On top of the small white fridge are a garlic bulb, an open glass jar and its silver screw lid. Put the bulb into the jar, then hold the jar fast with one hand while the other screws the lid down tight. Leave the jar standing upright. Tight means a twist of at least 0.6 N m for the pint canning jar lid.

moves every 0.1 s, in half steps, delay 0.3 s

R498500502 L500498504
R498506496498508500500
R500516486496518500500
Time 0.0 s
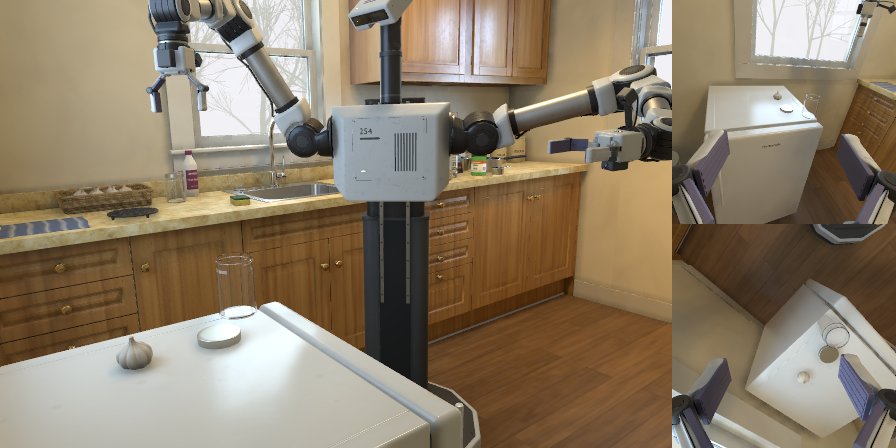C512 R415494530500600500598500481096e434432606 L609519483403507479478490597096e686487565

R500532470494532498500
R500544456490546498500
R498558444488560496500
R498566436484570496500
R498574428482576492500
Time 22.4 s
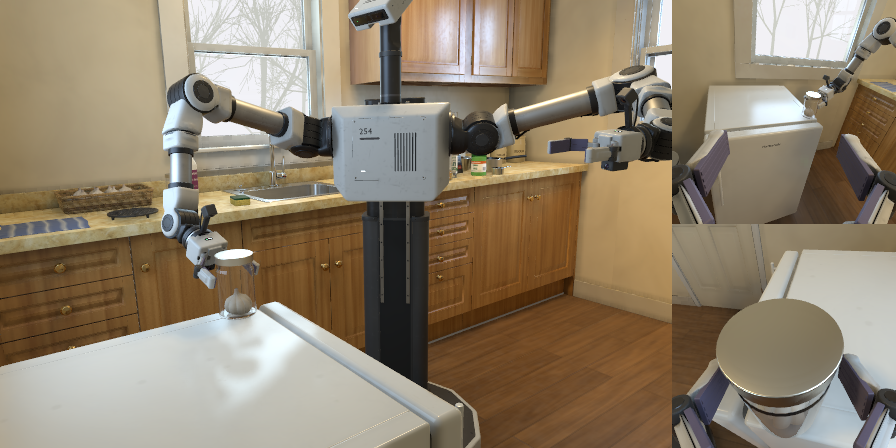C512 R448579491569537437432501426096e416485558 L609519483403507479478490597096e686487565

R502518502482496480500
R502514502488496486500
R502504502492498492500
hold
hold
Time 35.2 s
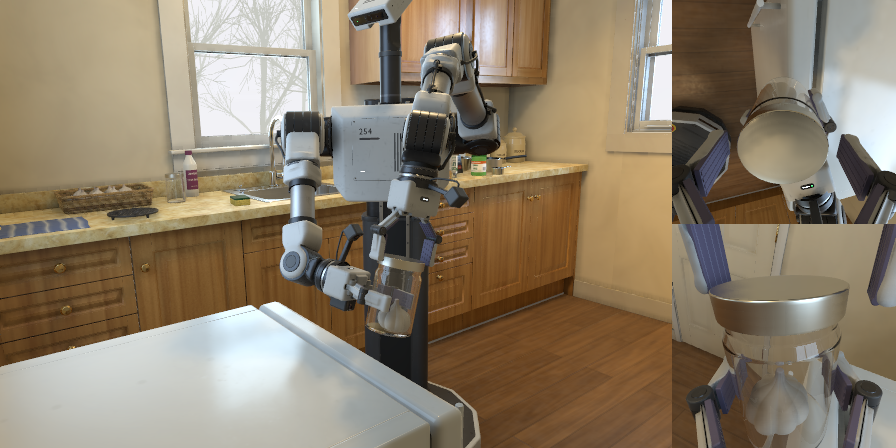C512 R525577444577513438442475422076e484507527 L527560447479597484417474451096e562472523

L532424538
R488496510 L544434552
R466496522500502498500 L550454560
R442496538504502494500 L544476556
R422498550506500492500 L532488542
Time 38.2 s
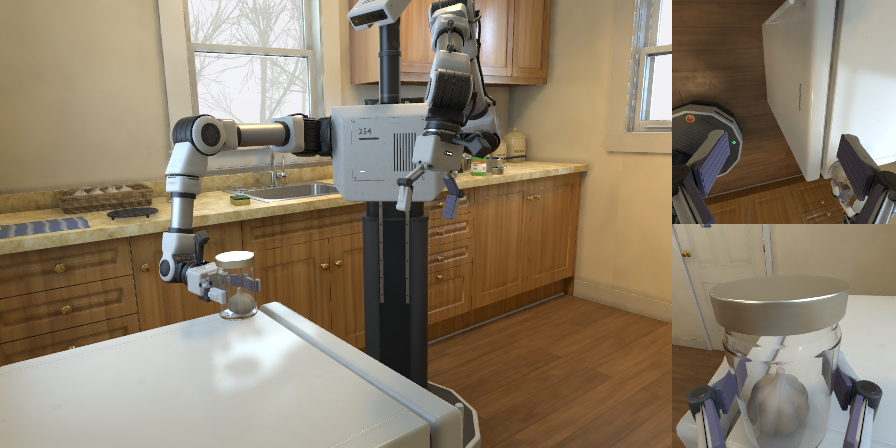C512 R450585489577506437437500423076e421508548 L540543462480597484416474452096e568450536

hold
hold
hold
R502500502502500502519
hold
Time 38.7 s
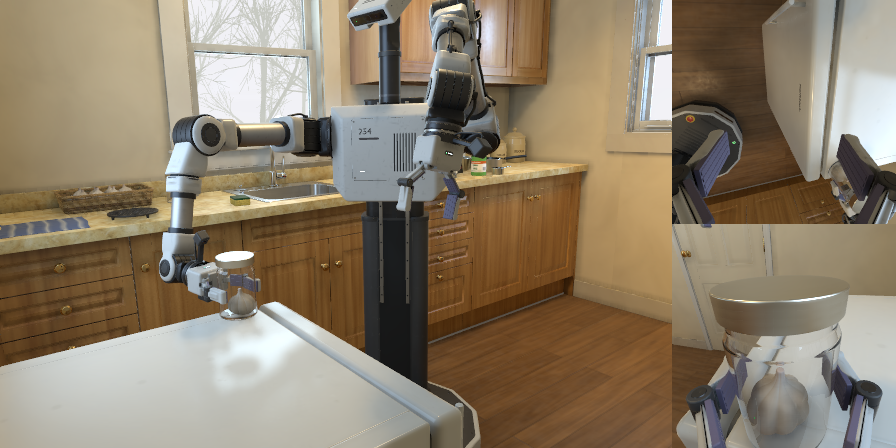C512 R450585489577506437437500423076e421508548 L540543461480597484416474452096e568450536

R502498502500500500500
hold
R500496504
R482492518502500504500
R460484536506500508500
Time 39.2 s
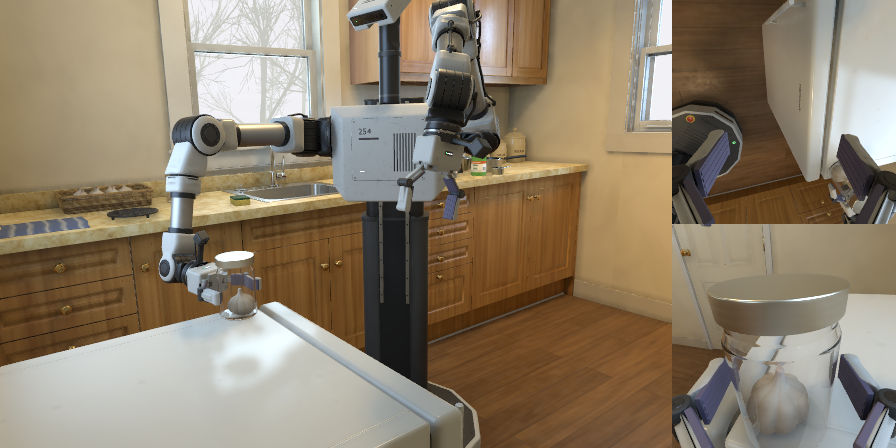C512 R450586489577507437437500423096e421507548 L540543461480597484416474452096e568450536

R440470552510500512500
R430454560512498516500
R436440556516498520500
R450434546518500524500
R468442530516500520500
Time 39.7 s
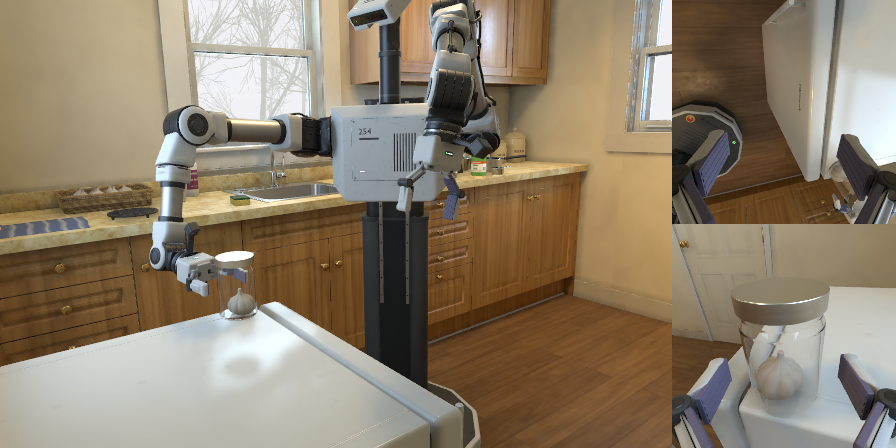C512 R441582497577514437437500423096e413502556 L540543461480597484416474452096e568450536

R482458518512498516500
R492476506508498508500
R498490502
hold
hold
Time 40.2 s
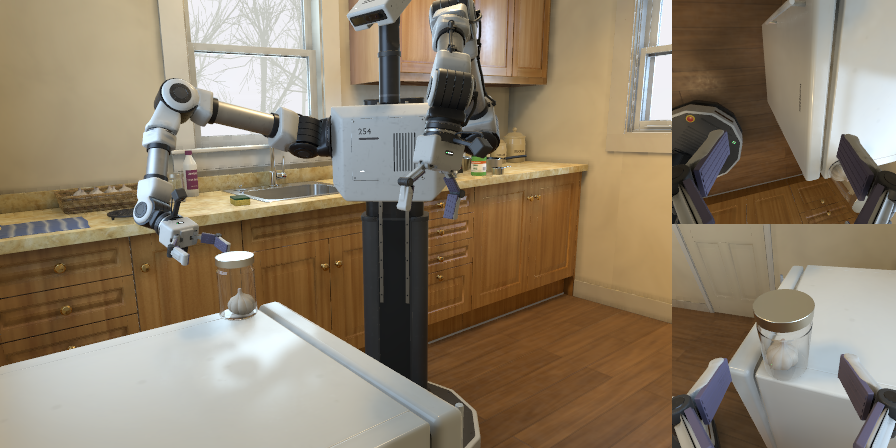C512 R431569505573533440437500422096e399486580 L540543461480597484416474451096e568450536

hold
hold
hold
R506496502
hold
hold
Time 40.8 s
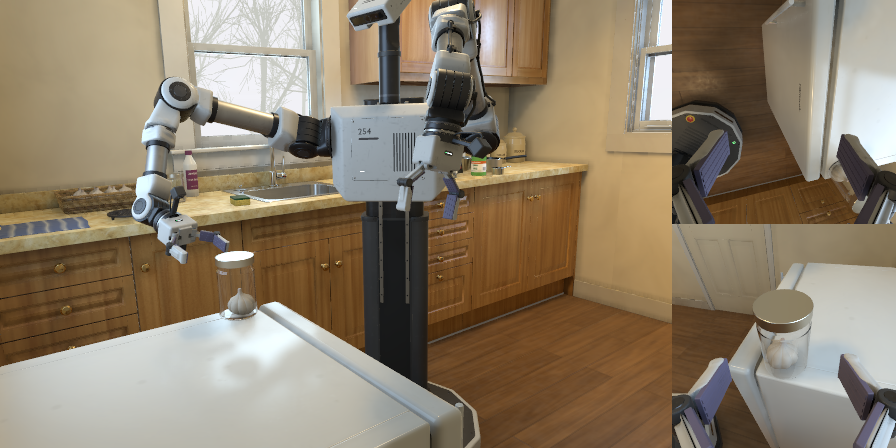C512 R431569505573534441437500422096e399485581 L540543461480597484416474452096e568450536

hold
hold
hold
hold
hold
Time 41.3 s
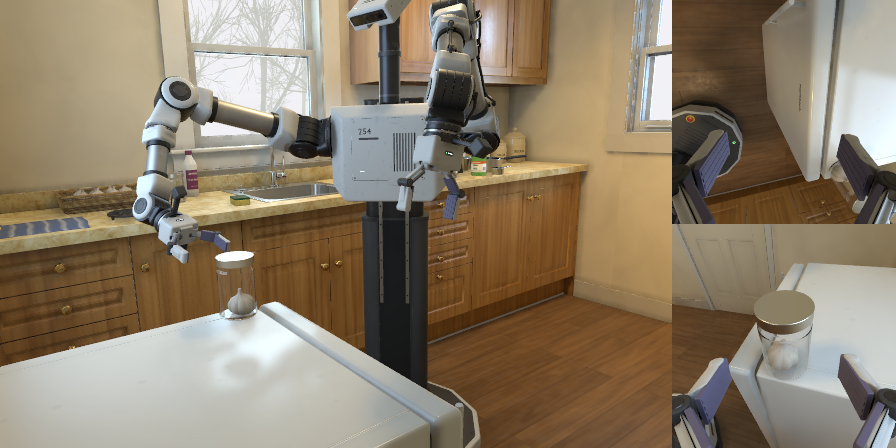C512 R431569505573534441437500422096e399485581 L540543461480597484416474451096e568450536

hold
hold
hold
hold
hold
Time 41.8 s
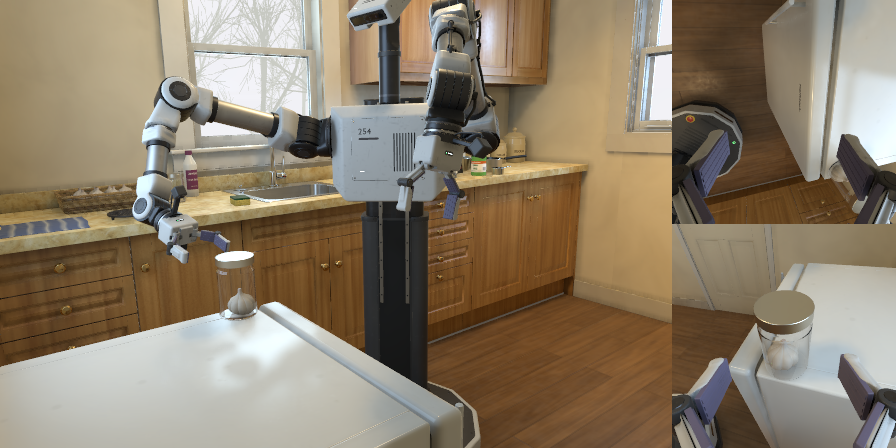C512 R431569505573534441437500422096e399485581 L540543461480597484416474451096e568450536

done
